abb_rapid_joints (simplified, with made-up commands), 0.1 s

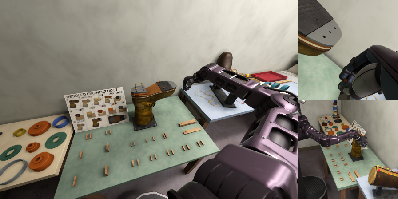R joints -37 91 40 89 80 -53 18, 472 -520 311, 7 -1 -100, 96 -26 7, 2, tips 13 31 104, 20 45 105, 5 46 104, -8 36 47, -18 35 42. Torso joints 632. Base. Camera 123 -46 682, 66 -38 -65, -50 -87 0
MoveAbsJ [-36.8,91.3,39.6,88.5,79.5,-53.1,17.8], v10, fine, tool0;
g_MoveTo 2.1;
Set_thumb [12.8,30.8,103.6];
Set_index [19.5,44.9,104.9];
Set_middle [5.1,46.1,104.5];
Set_ring [-8.1,35.5,46.8];
Set_little [-18.4,35.1,42.4];
Set_torso [631.7];
Set_base [0.0,0.0,0.0];

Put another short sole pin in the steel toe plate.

MoveAbsJ [-40.3,100.5,42.4,82.2,86.1,-52.9,17.9], v400, fine, tool0;
g_MoveTo 0.0;
Set_thumb [13.8,37.6,101.3];
Set_index [19.1,42.0,103.8];
Set_middle [4.9,42.3,102.7];
Set_ring [-8.2,35.6,46.7];
Set_little [-18.1,35.1,42.2];
